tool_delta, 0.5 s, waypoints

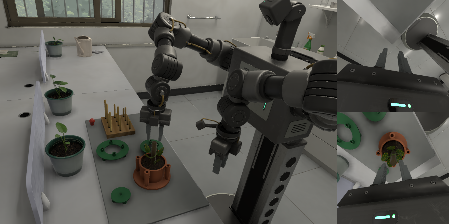R -8 555 773, 0 100 0, 99 0 -12, 34. L 208 526 594, 0 100 0, 60 0 80, 30. Base. Camera 773, 4 49 87, 100 -8 0

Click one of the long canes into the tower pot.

R635358493500500500492 L500500500 B500500500
